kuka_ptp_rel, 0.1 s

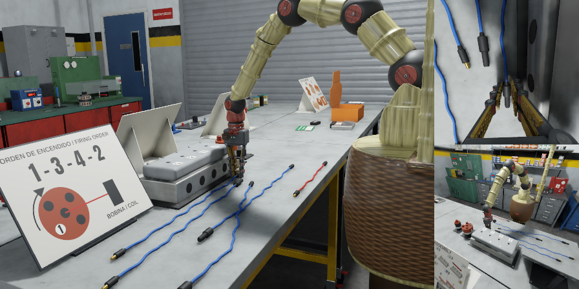R joints 12 42 28 76 0 34 74, 664 -130 20, 0 0 -100, 100 7 0, 19. Torso joints 339. Base. Camera -94 1177 480, 53 -82 -22, -84 -54 -4

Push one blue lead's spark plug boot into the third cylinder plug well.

PTP_REL {A1 0.02, A2 -0.27, A3 0.00, A4 0.19, A5 0.00, A6 0.07, A7 -0.02}
GRIP(0.0)
